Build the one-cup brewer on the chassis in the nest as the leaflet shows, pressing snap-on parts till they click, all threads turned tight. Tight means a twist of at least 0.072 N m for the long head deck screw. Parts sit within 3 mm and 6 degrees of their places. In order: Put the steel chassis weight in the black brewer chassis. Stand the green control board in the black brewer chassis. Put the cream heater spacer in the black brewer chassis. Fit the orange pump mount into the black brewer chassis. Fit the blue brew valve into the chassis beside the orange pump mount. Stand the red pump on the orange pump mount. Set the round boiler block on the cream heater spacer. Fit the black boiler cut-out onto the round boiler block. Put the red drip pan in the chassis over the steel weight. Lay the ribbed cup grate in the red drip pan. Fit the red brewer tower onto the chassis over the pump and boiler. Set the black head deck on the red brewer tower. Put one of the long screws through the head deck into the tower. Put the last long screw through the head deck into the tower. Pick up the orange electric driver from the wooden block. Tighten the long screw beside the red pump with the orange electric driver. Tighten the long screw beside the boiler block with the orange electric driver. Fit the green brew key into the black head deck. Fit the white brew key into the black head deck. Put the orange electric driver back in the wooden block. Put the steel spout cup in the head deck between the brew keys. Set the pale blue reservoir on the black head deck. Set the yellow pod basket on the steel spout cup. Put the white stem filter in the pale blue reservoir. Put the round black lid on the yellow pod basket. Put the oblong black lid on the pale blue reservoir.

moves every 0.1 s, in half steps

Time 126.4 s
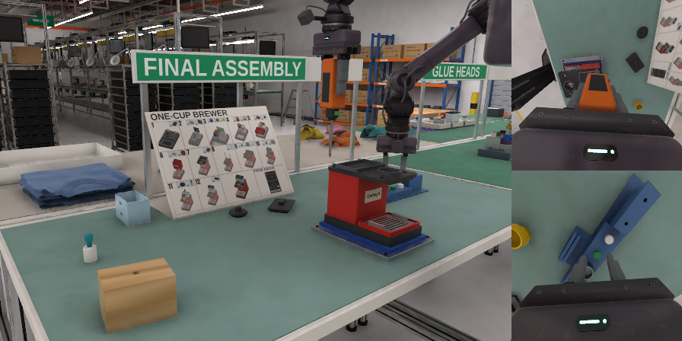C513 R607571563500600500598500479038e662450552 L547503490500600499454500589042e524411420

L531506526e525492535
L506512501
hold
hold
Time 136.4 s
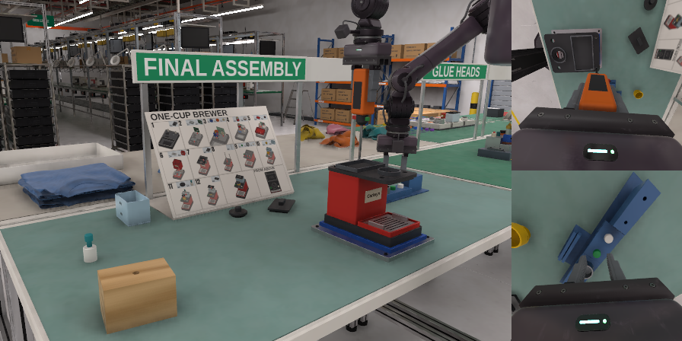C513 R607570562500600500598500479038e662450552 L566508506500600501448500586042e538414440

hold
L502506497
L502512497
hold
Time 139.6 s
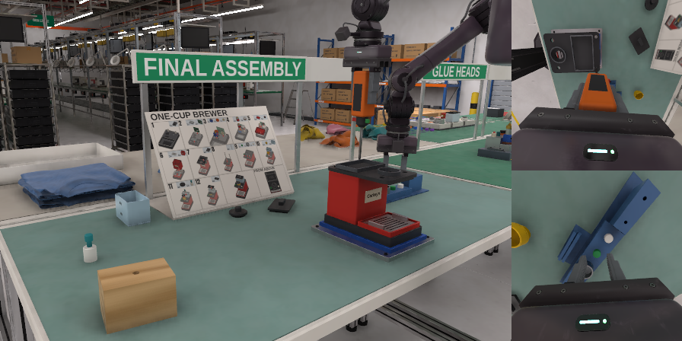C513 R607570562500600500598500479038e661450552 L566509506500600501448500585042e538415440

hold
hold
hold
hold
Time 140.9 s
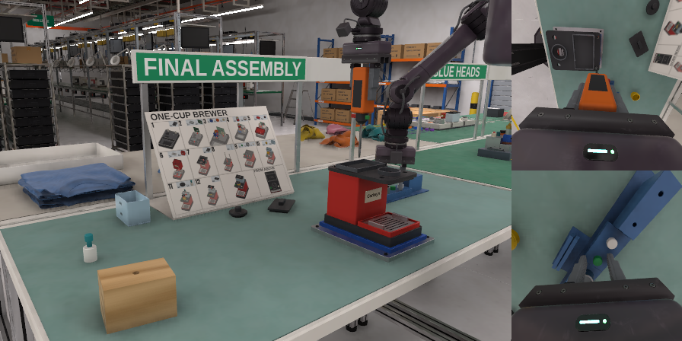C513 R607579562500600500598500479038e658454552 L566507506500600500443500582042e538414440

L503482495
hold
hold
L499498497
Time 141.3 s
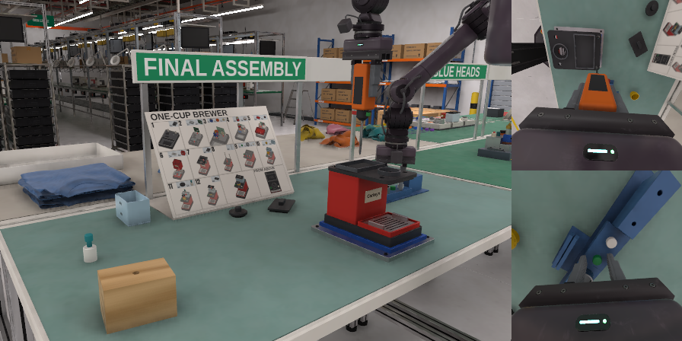C513 R607578562500600500598500479038e658454552 L566505506500600501442500582042e538413439

L500498496
hold
hold
R500498496
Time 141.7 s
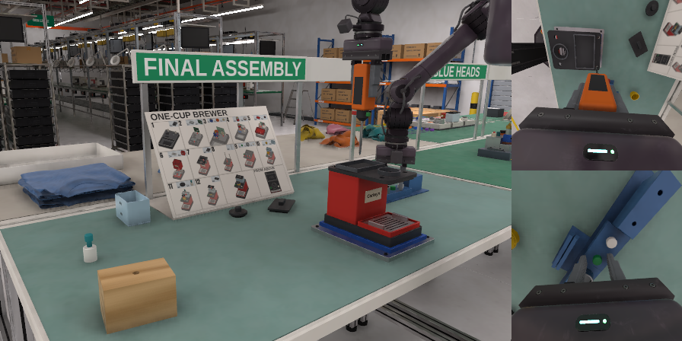C513 R607578562500600500598500479038e658454552 L566505506500600501442500582042e538413439

hold
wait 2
R499498497500500500470
hold
hold
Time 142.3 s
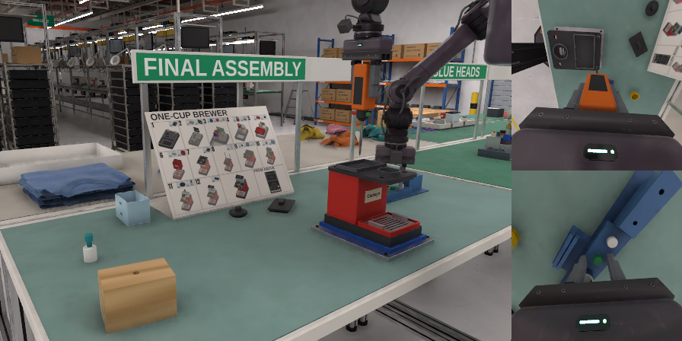C513 R606578562500600500598500479038e657454552 L566505506500600501442500582042e538413439

R502498497
hold
hold
R499480497 L493490489
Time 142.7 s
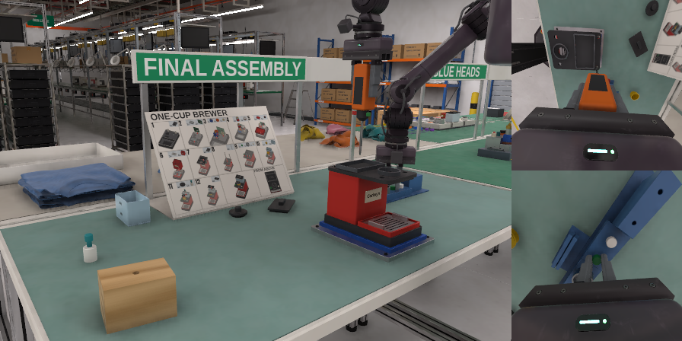C513 R607578562500600500598500479016e657454552 L566505506500600501442500582042e538413439

R499448497 L480478476500502500500
R493434484500490500500 L458472455e474478458
R487448457501472498500 L431476429500502500500e457478433
R475456430501454498500 L415486414e448486420
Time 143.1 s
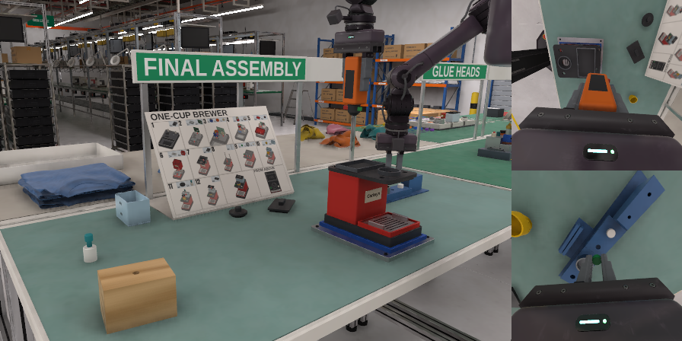C513 R605568558500600500599500489016e662449552 L557501497500600501443499582042e531409429

R462452410500438500500 L410494410500504500500e452492415
R458448401498428499500 L411502412e459498415
R461446400498426499500 L415506414499502502500e465502417
R461444400500426500500 L417506415497504501500e472504416
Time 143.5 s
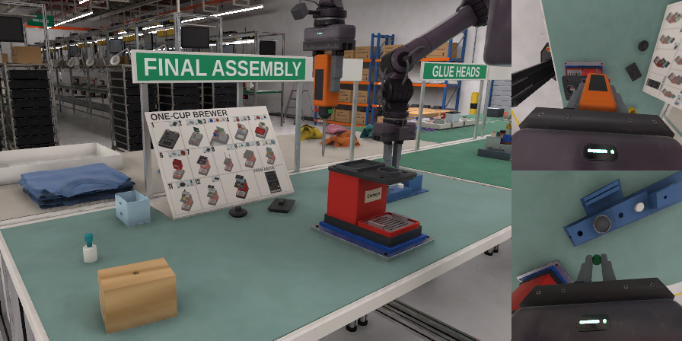C513 R596556537501600500592500540016e656445553 L537502478500600501445499584042e520409408

R462444398500426500500e432474500 L417506415e478506415
R460444397498426499500e421472495 L415508414500502500500e483508414
R459446396498428499500e415474489 L413508413500504500500e488510417
R457446395500428500500e409474483 L413508413e492514422
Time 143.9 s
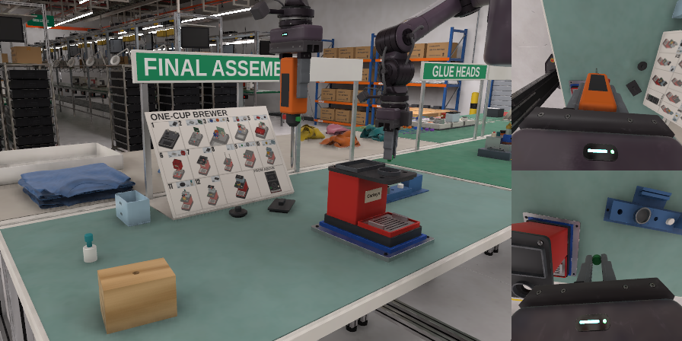C513 R587544515501600500555500583016e640439552 L518504459501600500448500585042e517410388

R459446396500426500500e405472474 L415508414500502500500e498514428
R461456400500426500500e404474466 L415508414501504503500e502514433
R461472400498428499500e402482457 L417508415e504516441
R461486400498428499500e401490447 L415506416499502502500e505516451
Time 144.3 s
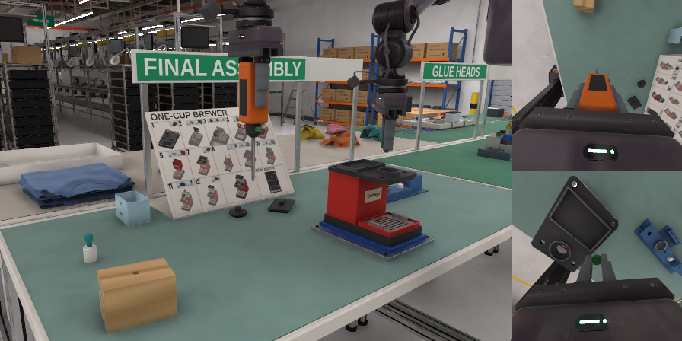C513 R578535493501600501501499600016e618434544 L498507440500600501450500586042e517414371

R461496400499428502500e404496438 L415506416500504500500e507516459
R463508401499428502500 L416506419500504500500e506514468
R463522404497428501500 L417506417e500526474
R475528427498446499500 L417506417499502502500e497528479
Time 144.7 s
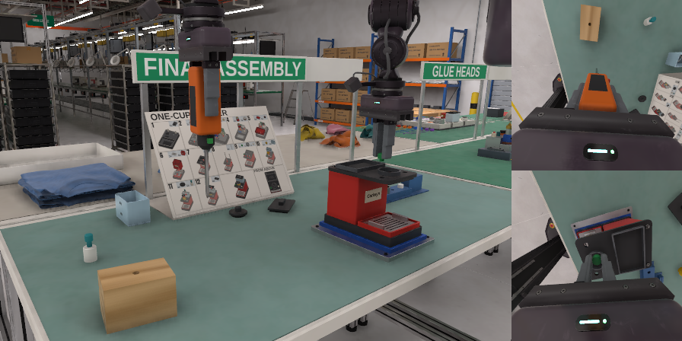C513 R569537470501600500448500585016e598434529 L478509421501600501451500587042e518419362

R490526468500476500500 L419508419499504502500e496520491
R500518496499494502500 L420506421499504502500e494518501
L422508425499504502500e490520512
R505500503 L442510442e489514517
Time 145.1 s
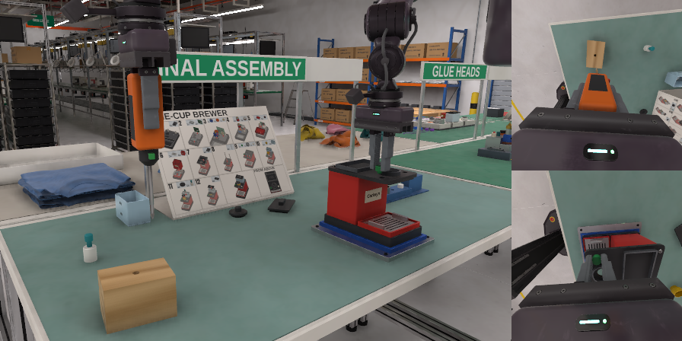C513 R567541466501600500438500579016e594436525 L460512403501600500454500589042e518423360

L474514474e492512514
L496512495e492516509
Le495508508
hold
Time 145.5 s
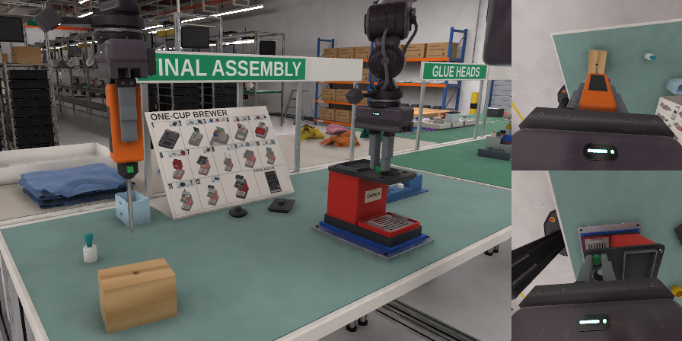C513 R567541466501600500439500579016e594436525 L455515399501600500454500589042e517426360

hold
hold
hold
hold
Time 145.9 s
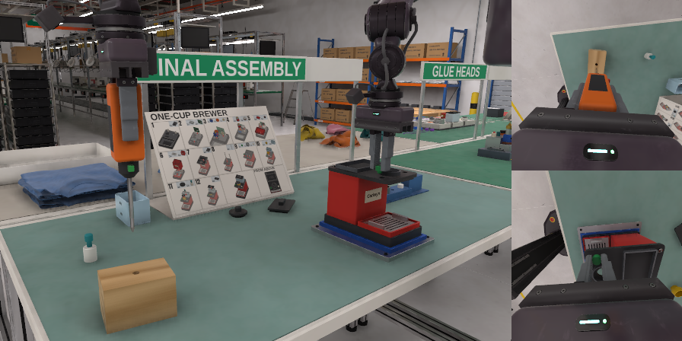C513 R567541466501600500439500579016e594436525 L456515399500600500454500589042e517426360

R503500502 L505494503
R504500505 L507494504
L507494504
hold
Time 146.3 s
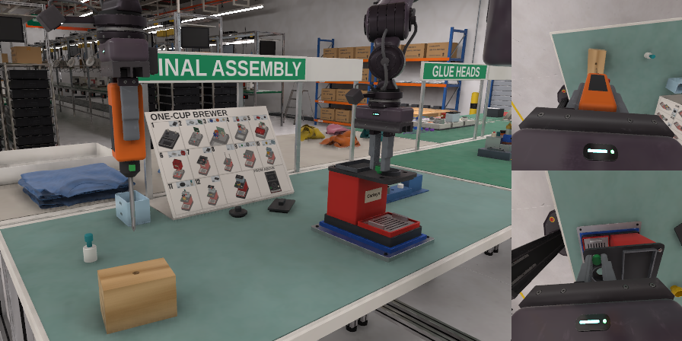C513 R567541467501600500439500579016e594436525 L456515400500600500454500589042e517426360

hold
hold
R510500499
R515502498
R513504499506500494500
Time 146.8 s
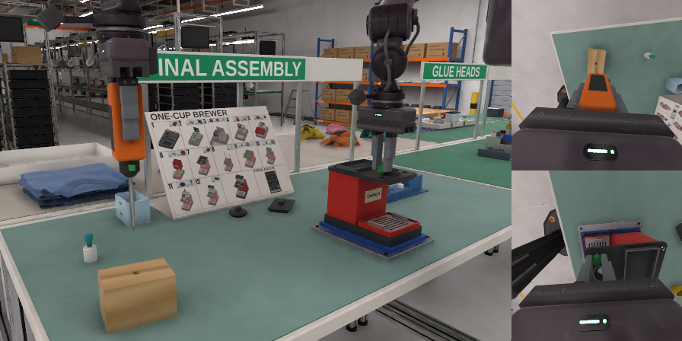C513 R569542466501600501439500579016e594437525 L456515400500600500454500589042e517426360

R509506501510500488500
R504508500508500491500
R503510499
R499506497
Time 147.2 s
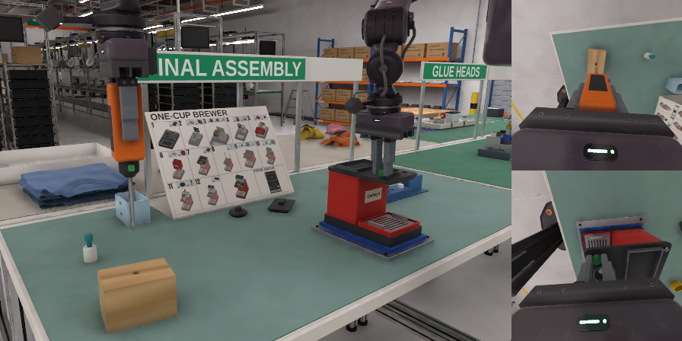C513 R569544466507600506439500579016e591438521 L456515400501600500454500589042e517426361

R498502496499500502500
R499502497495500508500
R499502497489500514500
R502502497491500511500
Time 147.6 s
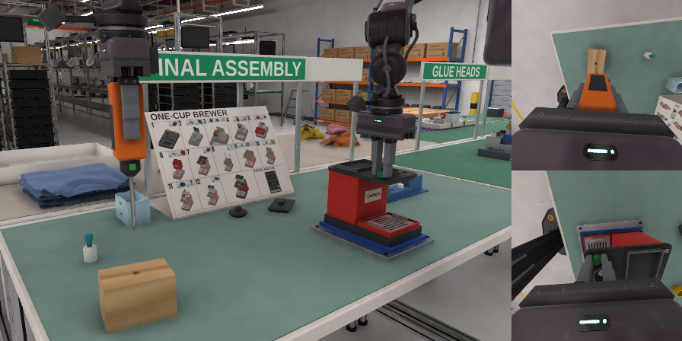C513 R568544466501600501439500579016e593438524 L456515400500600500454500589042e517426361

hold
R501498498499500502500
hold
R501500498
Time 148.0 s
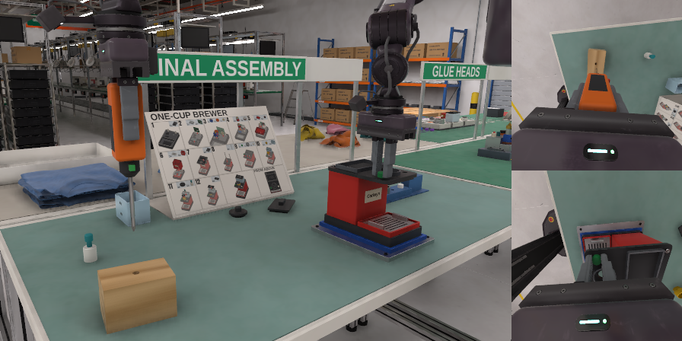C513 R568545466500600501439500579016e594439525 L456515400501600500454500589042e517426361

R503508499
R504518500
R504518500
hold
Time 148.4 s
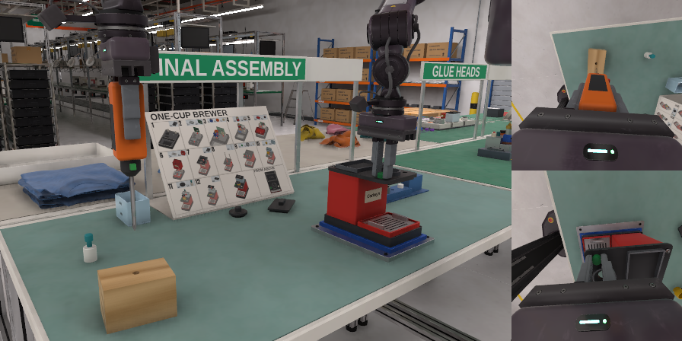C513 R568545466499600501439499579016e594439525 L456515400500600500454500589042e517426361

hold
hold
R504508500
R504502500500500500512
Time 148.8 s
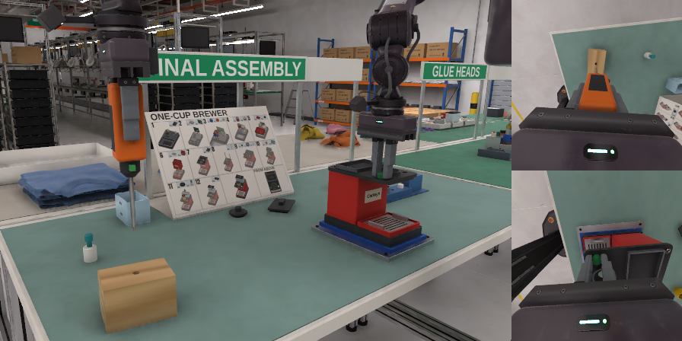C513 R568545466500600500439500579016e594439525 L456515400500600500454500589042e516426361

R504500500
hold
hold
hold
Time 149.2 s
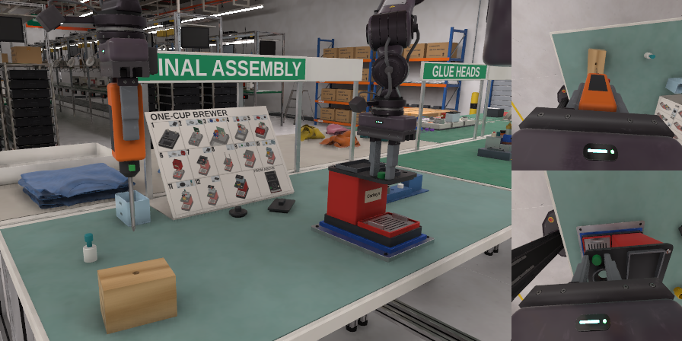C513 R569545466500600500439499579028e594439525 L456515400501600500454500589042e517426360

hold
R504494500
R504472500
R506452506500500500506
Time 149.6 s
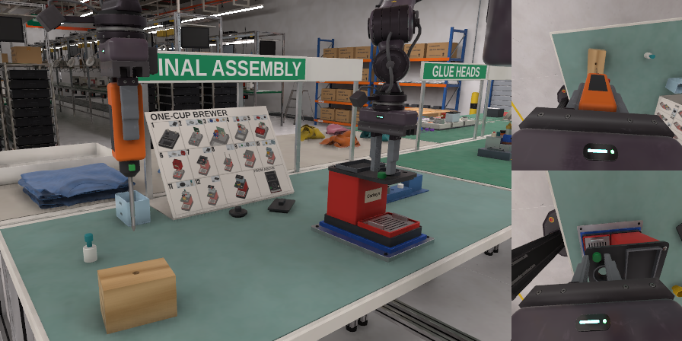C513 R569541466500600500439499579028e594437525 L456515400501600500454500589042e517426360

R516460527
R530478557500504500500
R544488589
R551494607500504500500
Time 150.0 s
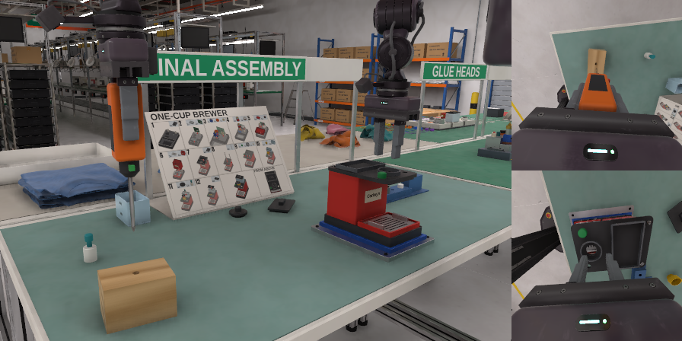C513 R575536481500600501440499580034e605432535 L456515400501600500454500589042e517426360

R555500612500506500500e602484564
R554508609500506500500e605488554
R552520606500506500500e610512547
R551534603500506500500e616542542
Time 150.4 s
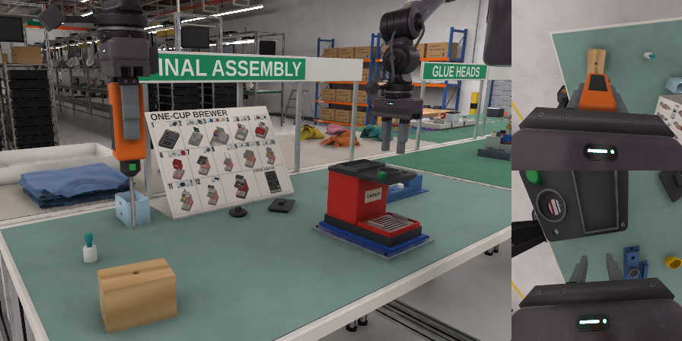C513 R586540505499600500444500583034e630431549 L456515400501600500454500589042e517426360

R552542606500504500500e617550531
R552544608500504500500e605548516
R554544607500506500500e595540507
R552544606502506501500e581528499
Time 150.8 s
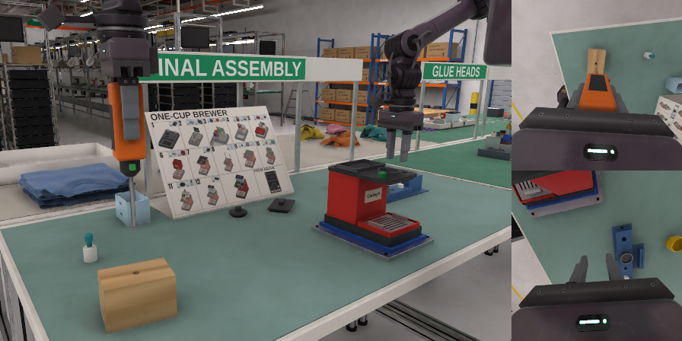C513 R597550529500600499448500585034e655442553 L456515400500600500454500589042e517426361

R550542605502504501500e568526493 Le496504507
R548542603500504500500e552520492
R551542603501506498500
R550542605502506501500
